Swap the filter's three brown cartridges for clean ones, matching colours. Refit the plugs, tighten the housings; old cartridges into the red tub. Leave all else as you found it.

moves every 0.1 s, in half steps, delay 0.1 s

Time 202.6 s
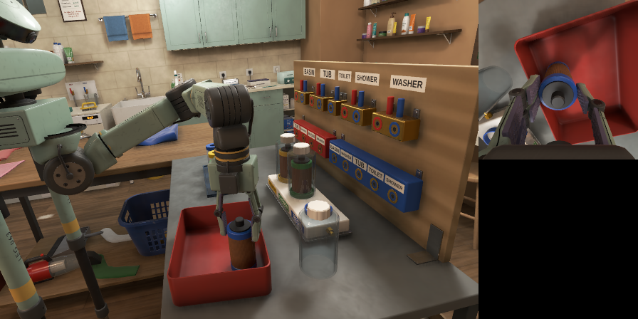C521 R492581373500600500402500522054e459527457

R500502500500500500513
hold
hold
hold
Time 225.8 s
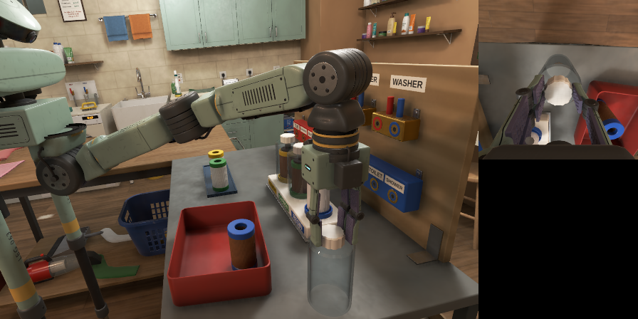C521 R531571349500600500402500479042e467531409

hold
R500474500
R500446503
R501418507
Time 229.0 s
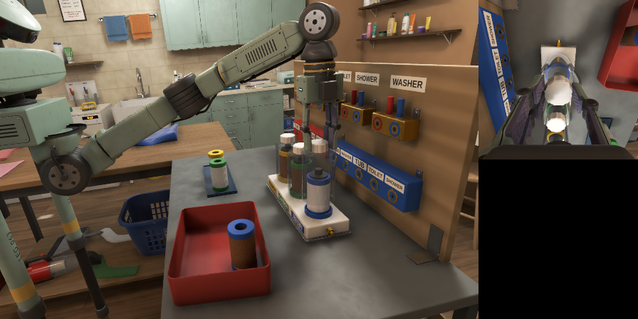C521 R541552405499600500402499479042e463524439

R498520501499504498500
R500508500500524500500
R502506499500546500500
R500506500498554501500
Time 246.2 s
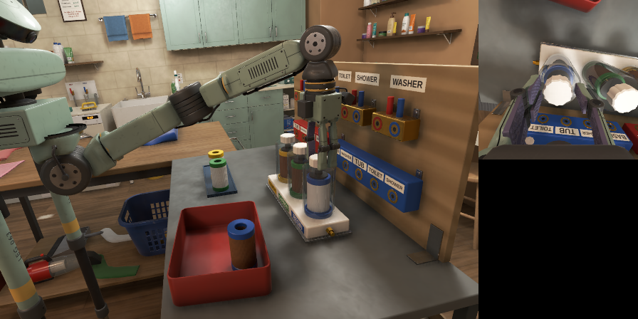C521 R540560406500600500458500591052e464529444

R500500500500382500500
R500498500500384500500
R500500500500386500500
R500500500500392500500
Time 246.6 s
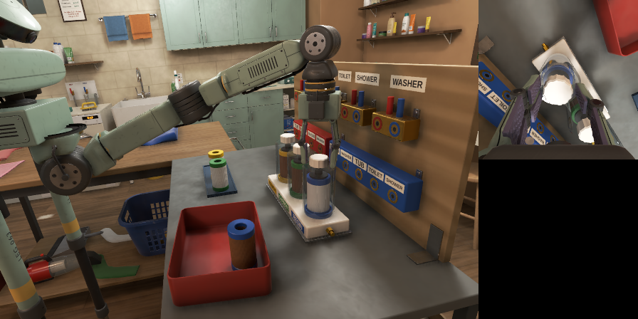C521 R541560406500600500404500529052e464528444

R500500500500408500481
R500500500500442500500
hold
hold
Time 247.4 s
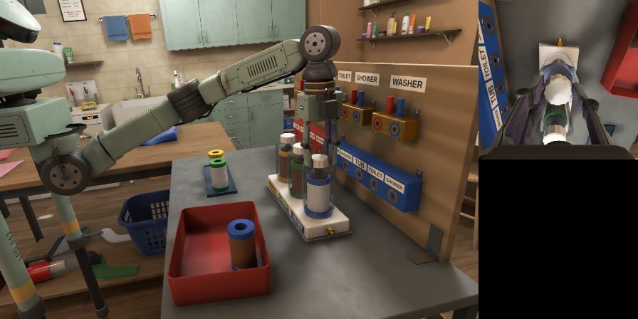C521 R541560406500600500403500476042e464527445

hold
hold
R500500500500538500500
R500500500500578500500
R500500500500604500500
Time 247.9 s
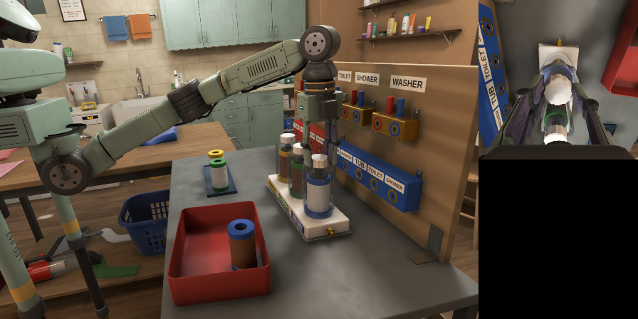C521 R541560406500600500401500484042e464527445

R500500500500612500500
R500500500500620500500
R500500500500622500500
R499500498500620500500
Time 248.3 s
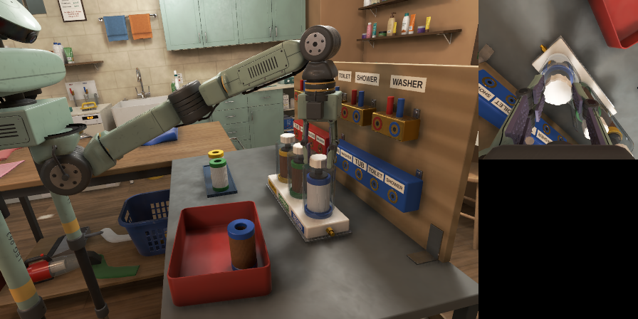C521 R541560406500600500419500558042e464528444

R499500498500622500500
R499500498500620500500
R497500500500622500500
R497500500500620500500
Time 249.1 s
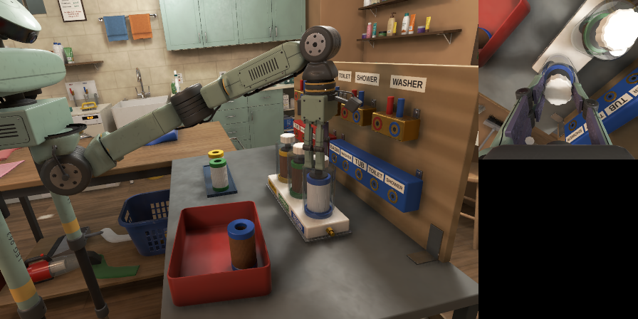C521 R541560406500600500568500573042e465530445

R498500501500622500500
R498500501500620500500
R498500501500618500500
R498500501500620500500
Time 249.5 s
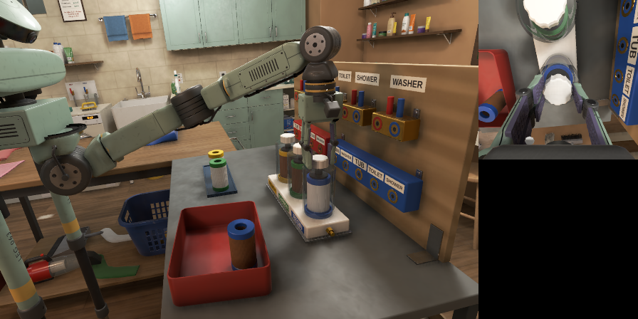C521 R541560406500600500600500495042e465531444

R498500501500622500500
R498500501500618500500
R498500501500614500500
R498500501500588500500
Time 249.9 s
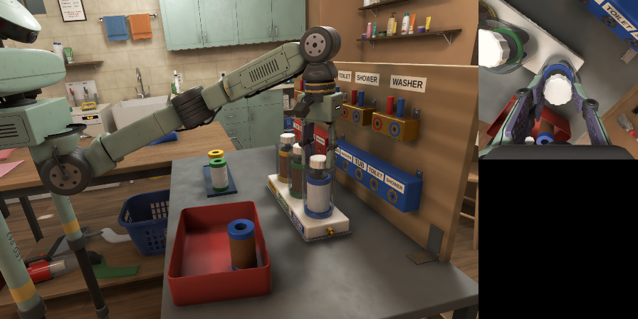C521 R541560406500600500562500422042e465531445

R498500501500558500500
R498500501500532500500
hold
hold
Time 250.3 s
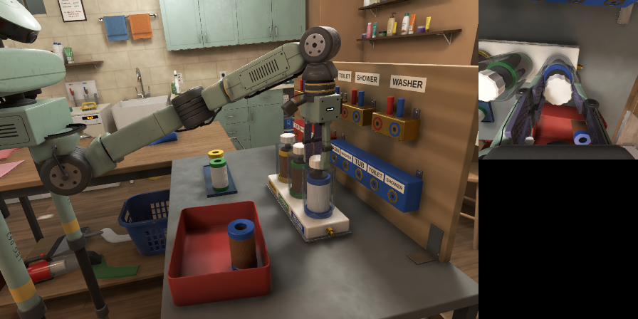C521 R541560406500600500524500403042e465532445

R501500502500504500510
R501500502500500500516
hold
hold
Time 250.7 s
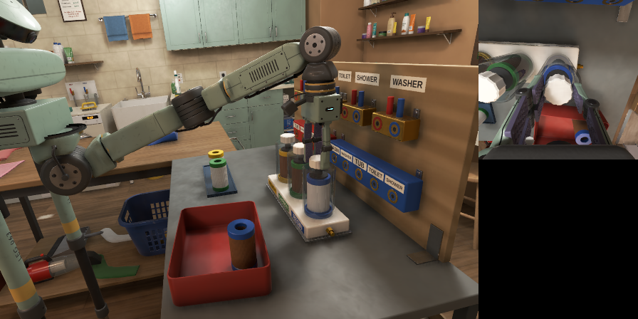C521 R541560406500600500523500403046e465532445

hold
R499496498
R499478498
R500460503500502500500
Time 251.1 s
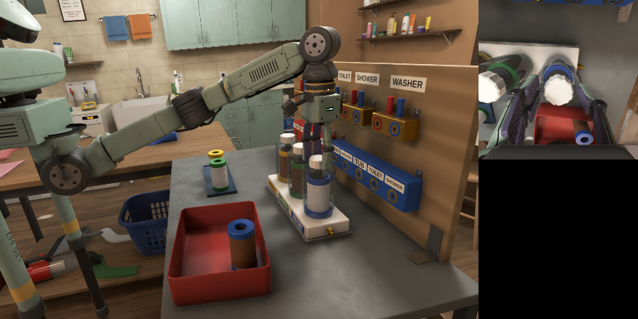C521 R541560406500600500523500403058e465531445

R495456517500510500500
R492464535500520500500
R489476563500528500500
R483486582500532500500
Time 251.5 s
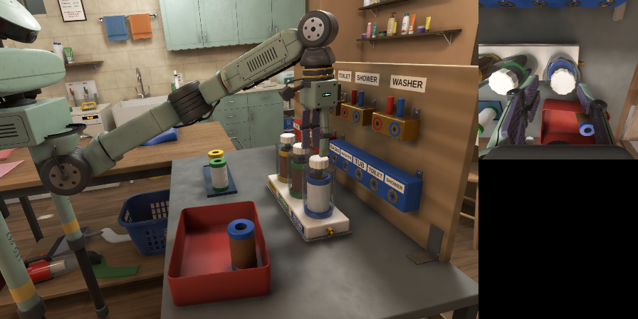C521 R540552409500600500516500401058e464527443

R481494592500534500500
R481502589500536500500e481512566
R487510564500532500500
R491518537501526502500
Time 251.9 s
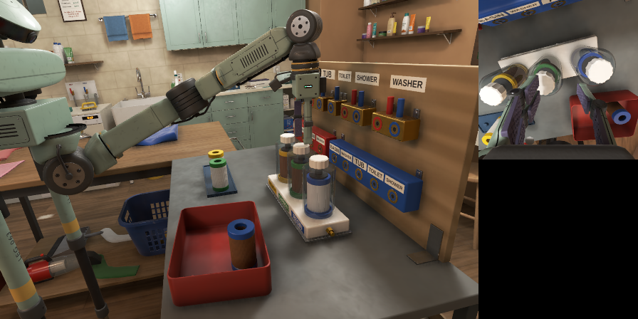C521 R536550427500600500492500400058e460528456

R497514515501516502500
hold
hold
hold
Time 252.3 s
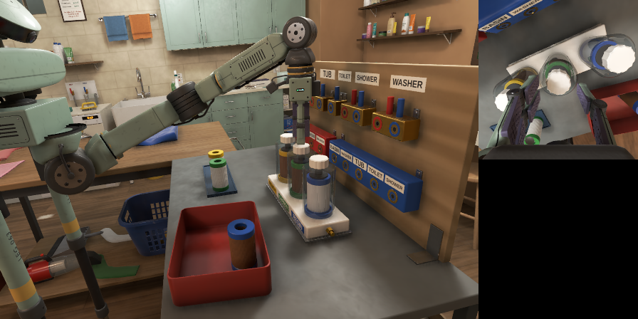C521 R536553432500600500479500402058e459530461

R500518500
R502534499e494508515
R502538499e492504516
R500528500e493500513
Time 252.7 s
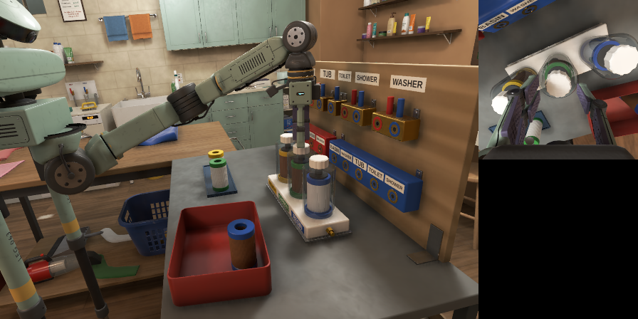C521 R536556432500600500479500402058e458531462

R499514498e496502508
R500506500
hold
R500500500500500500475
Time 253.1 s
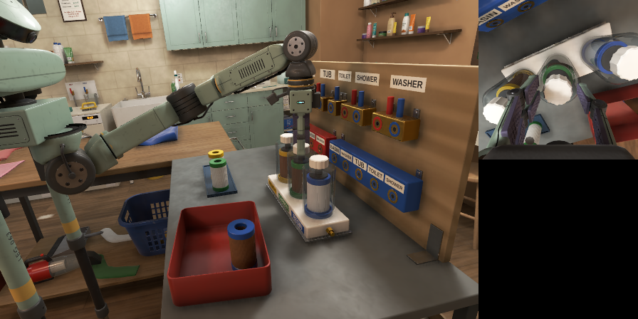C521 R536560432500600500479500402058e458531464

hold
hold
hold
hold
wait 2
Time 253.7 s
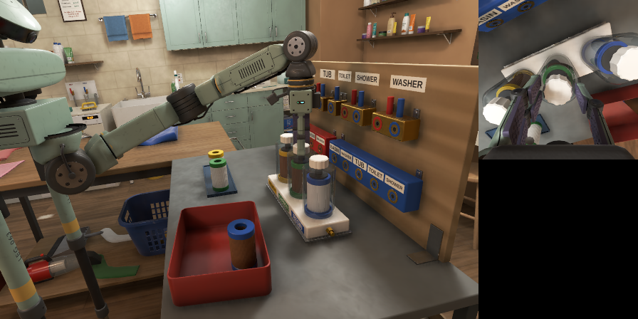C521 R536560432500600500479500402048e458531464

R500500500
hold
hold
hold
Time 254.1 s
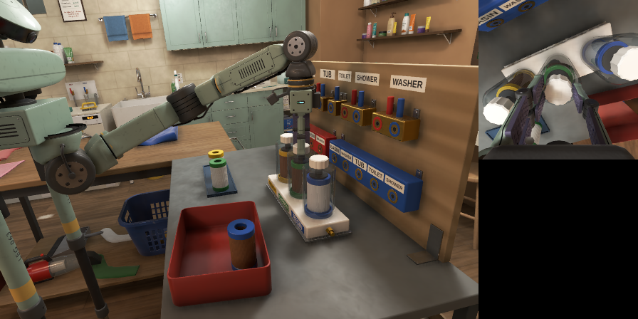C521 R536560432500600500479500402042e458531464

hold
R500500500500462500500
R500500500500420500500
R500500500500392500500
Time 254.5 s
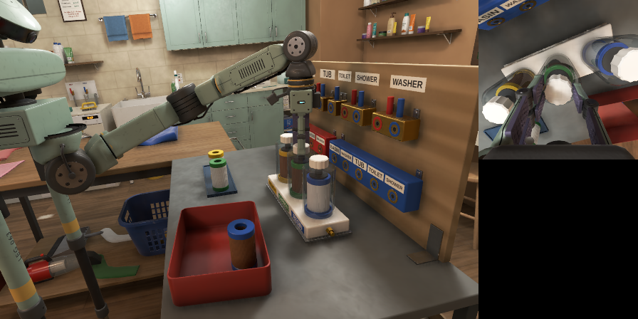C521 R536560432500600500488500401042e458531464

R500500500500380500500
R500500500500374500500
R500500500500376500500
R500500500500376500500
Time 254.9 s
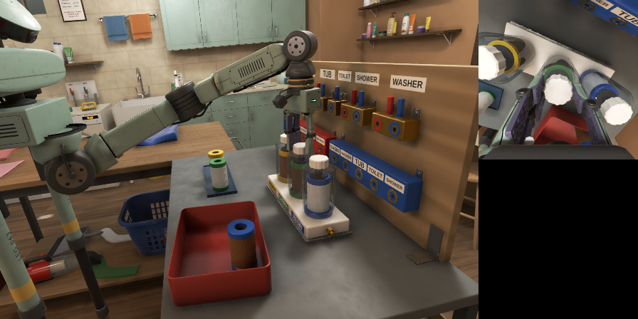C521 R536560432500600500564500423042e457529464

R500500500500376500500
R500500500500378500500
R500500500500374500500
R500500500500374500500
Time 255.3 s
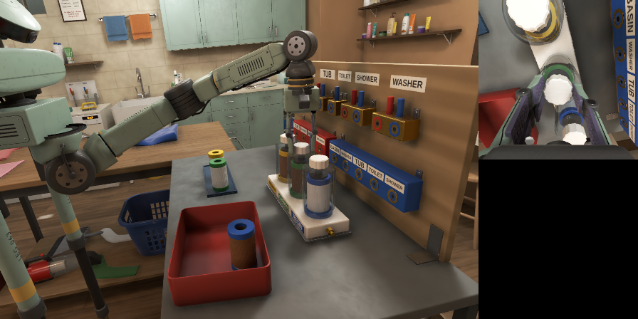C521 R536560432500600500600500499042e456528464

R500500500500374500500
R500500500500376500500
R500500500500376500500
R499500498500378500500
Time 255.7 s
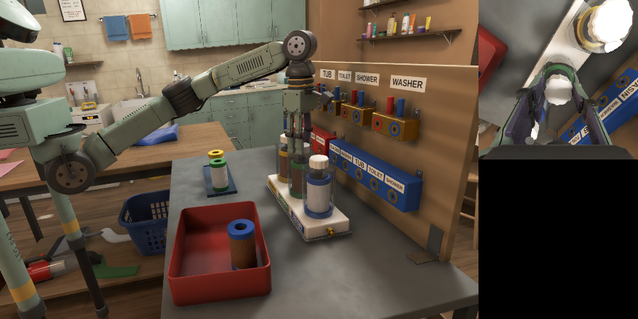C521 R536560432500600500563500578042e455525464

R499500498500374500500
R499500498500374500500
R499500498500376500500
R499500498500378500500
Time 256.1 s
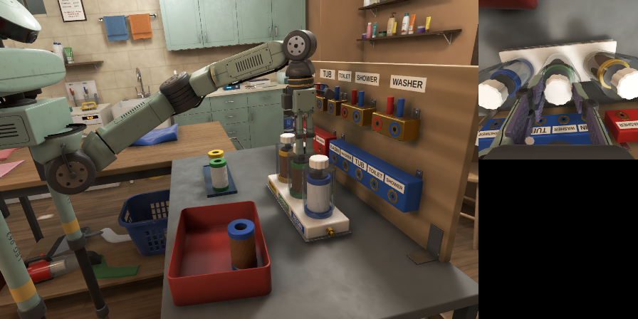C521 R536560432500600500480500598042e454523463

R499500498500378500500
R499500498500376500500
R499500498500376500500
R499500498500374500500
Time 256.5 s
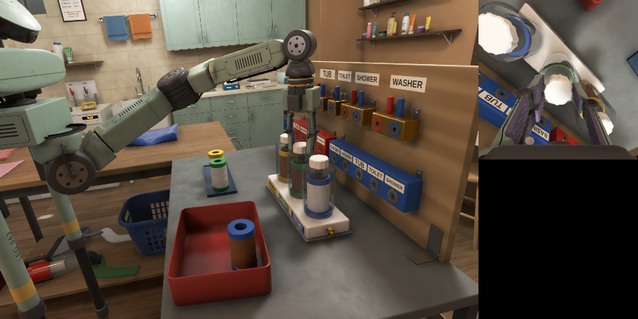C521 R536560432500600500412500548042e453520462

R499500498500378500500e499496498
R499500498500394500500e504508502
R500500500500416500500
R500500500500452500500
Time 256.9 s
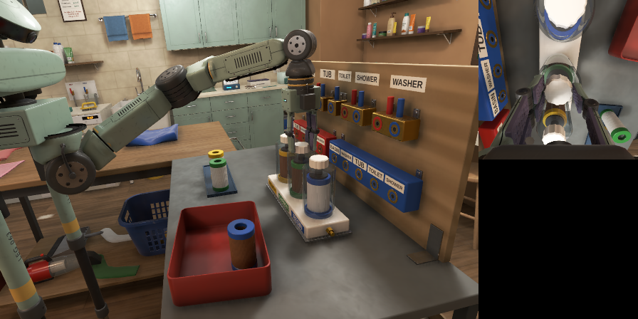C521 R536560432500600500406500467042e453519462

hold
hold
hold
R500500500500500500510
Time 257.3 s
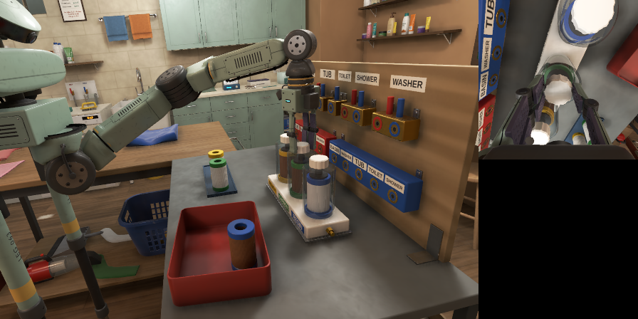C521 R536560432500600500415500448042e453519462

hold
hold
hold
R500500500500522500500
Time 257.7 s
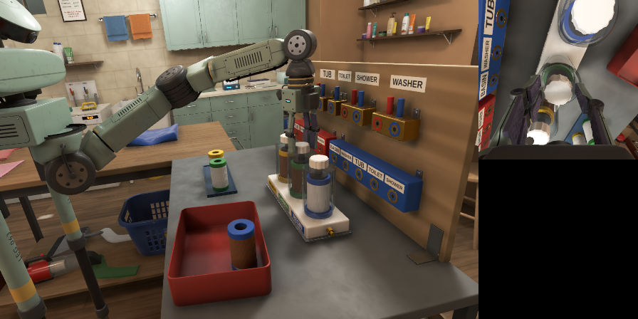C521 R536560432500600500415500447052e453519462

R500500500500558500500
R500502500500594500500
R500502500500614500500
R500500500500622500500
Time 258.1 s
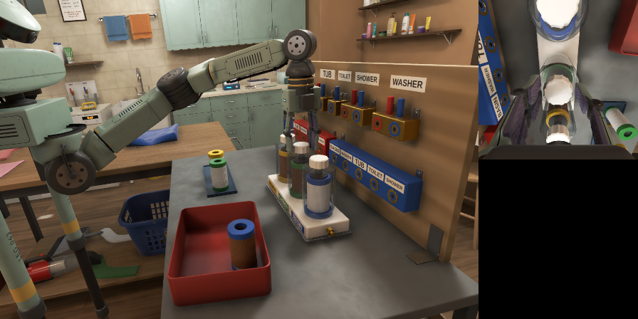C521 R536560432500600500400500492052e453520462

R500500500500624500500
R500500500500624500500
R500500500500626500500
R500500500500624500500
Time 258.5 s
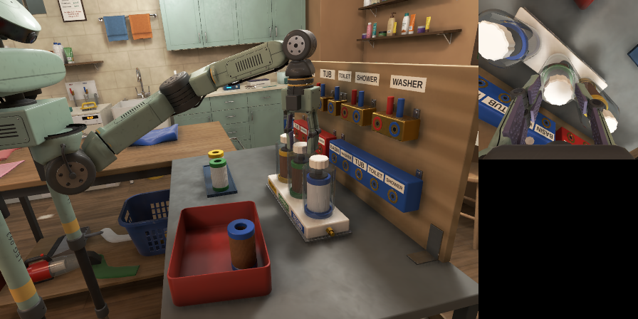C521 R536560432500600500430500572052e454523463

R500500500500626500500
R500500500500624500500
R500500500500626500500
R500500500500624500500
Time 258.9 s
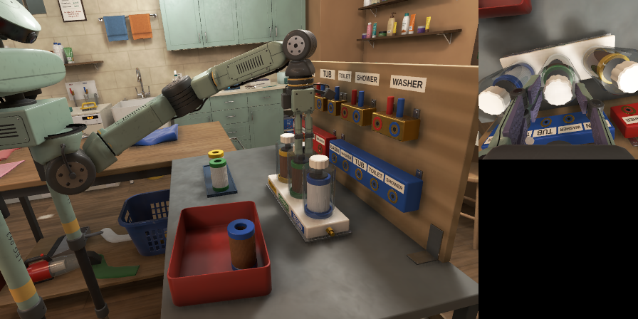C521 R536560432500600500511500599052e455526464

R500500500500626500500
R500500500500626500500
R500500500500624500500
R500500500500624500500
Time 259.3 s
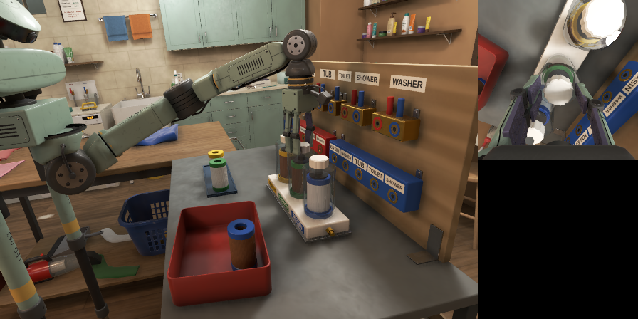C521 R536560432500600500584500554052e456528464

R500500500500626500500
R500500500500624500500
R500502500500624500500
R500500500500618500500
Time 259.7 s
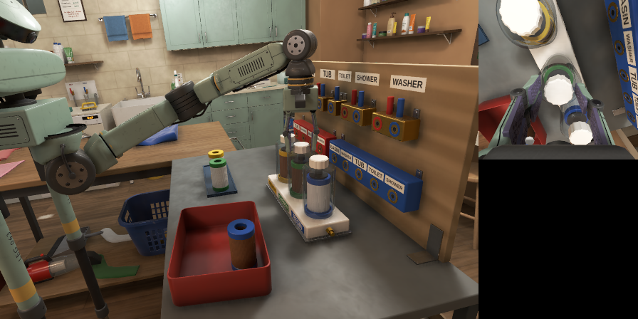C521 R536560432500600500595500468052e457529464

R500500500500610500500
R500500500500582500481
R500500500500540500500
hold
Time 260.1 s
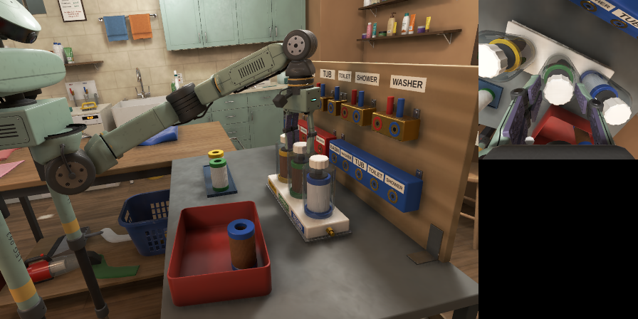C521 R536560432500600500554500416049e457531464

hold
R498500501500500500500
hold
hold
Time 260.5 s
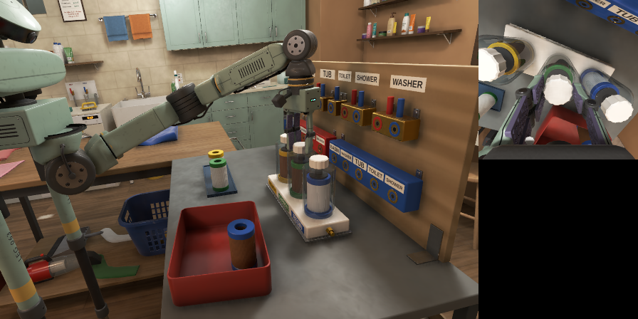C521 R536560432500600500552500415042e458531464

hold
R500500500500480500500
R500500500500444500500
R498500501500412500500
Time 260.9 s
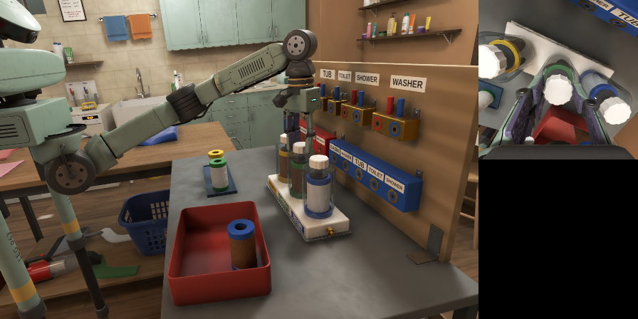C521 R536560432500600500560500420042e457531464

R500500503500394500500
R500500503500386500500
R498500501500384500500
R498500501500384500500
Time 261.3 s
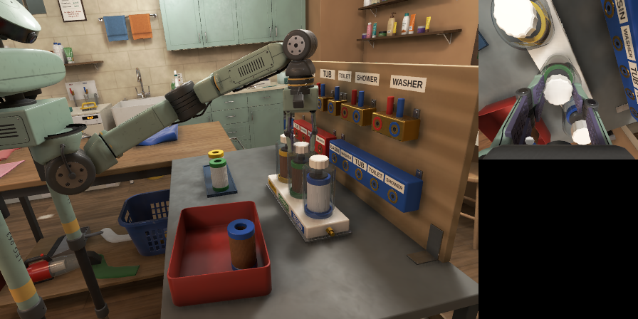C521 R536560432500600500598500482042e457529464

R498500501500382500500
R498500501500384500500
R498500501500382500500
R498500501500382500500
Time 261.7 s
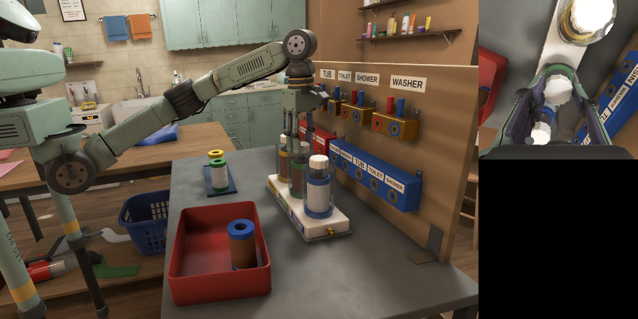C521 R536559432500600500579500561042e456528464

R498500501500384500500
R498500501500382500500
R498500501500384500500
R498500501500382500500
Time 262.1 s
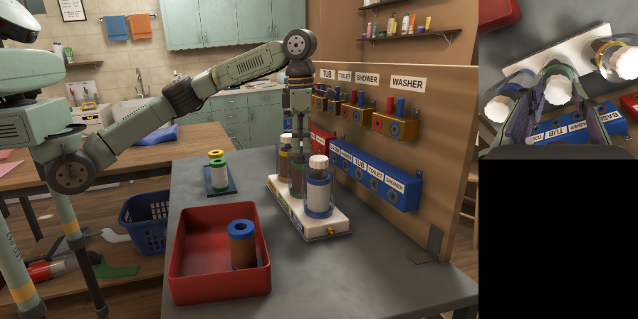C521 R536559432500600500509500600042e455525464

R498500501500384500500
R498500501500382500500
R500500500500386500500
R500500500500384500500
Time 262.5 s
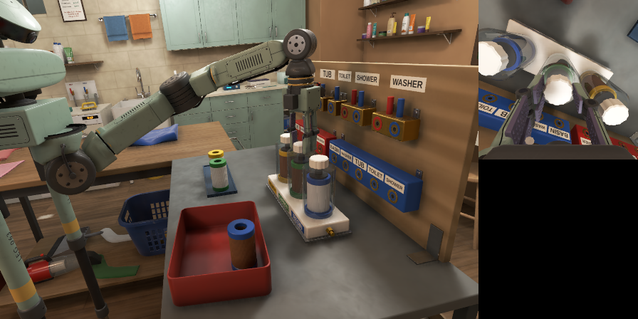C521 R536559432500600500433500574042e454523463

R500500500500384500500
R500500500500382500500
R500500500500384500500
R500500500500394500500e497494500
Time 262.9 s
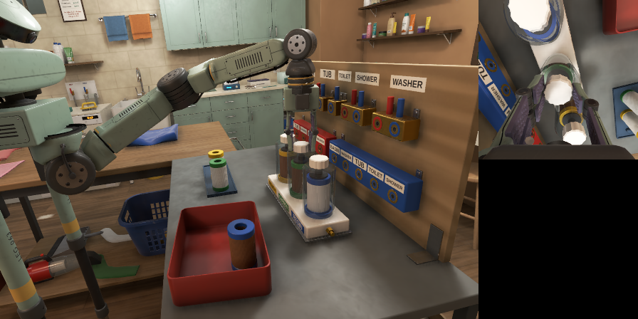C521 R536559432500600500400500502042e453520462

R500500500500410500500
R500500500500438500510
R500500500500470500500
hold
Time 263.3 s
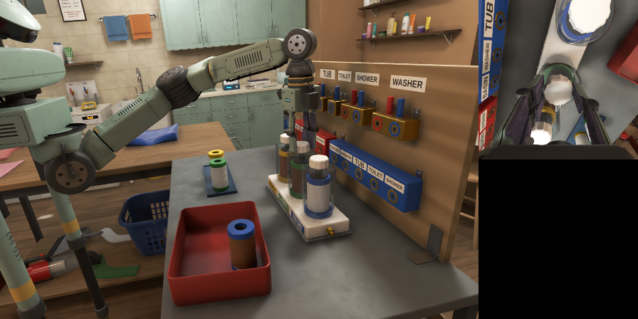C521 R536559432500600500415500448045e453519462

hold
R500500500500522500500
R500500500500560500500
R500500500500594500500
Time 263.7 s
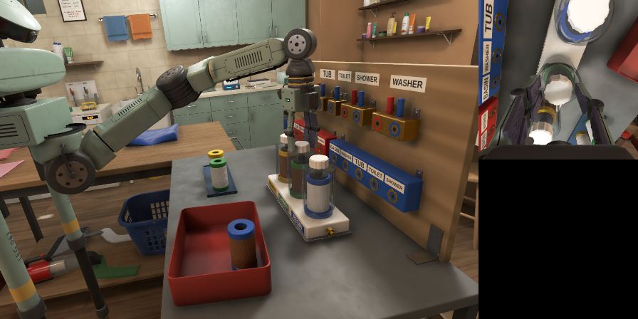C521 R536559432500600500410500456052e453519462

R500500500500614500500
R500500500500620500500
R500500500500624500500
R500500500500626500500
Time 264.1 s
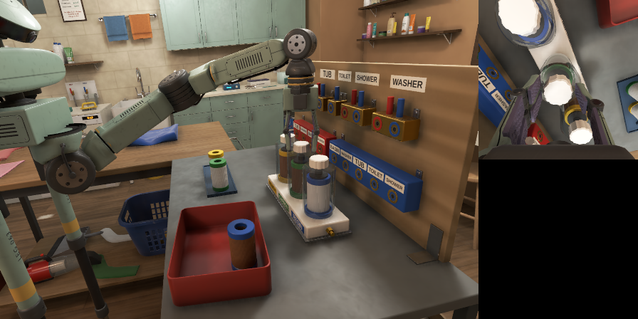C521 R536559432500600500406500534052e454522463

R500500500500626500500
R500500500500626500500
R500500500500626500500
R500500500500624500500
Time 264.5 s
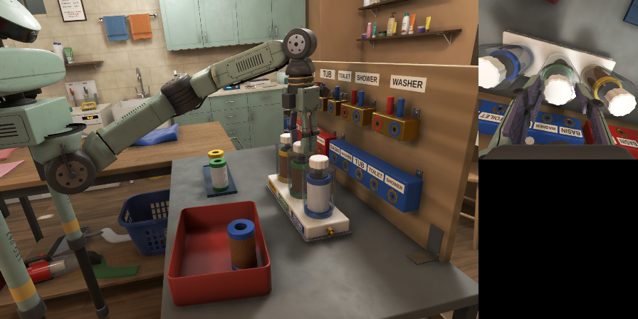C521 R536559432500600500468500595052e455524463

R500502500500624500500
R500500500500628500500
R500500500500626500500
R500500500500624500500
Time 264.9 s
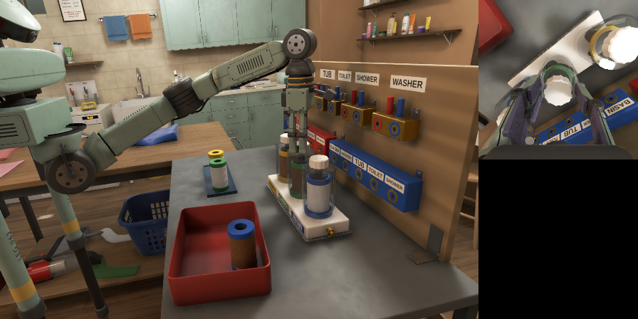C521 R536559432500600500554500584052e456526464

R500500500500622500500
R500500500500622500500
R500500500500626500500
R500500500500626500500
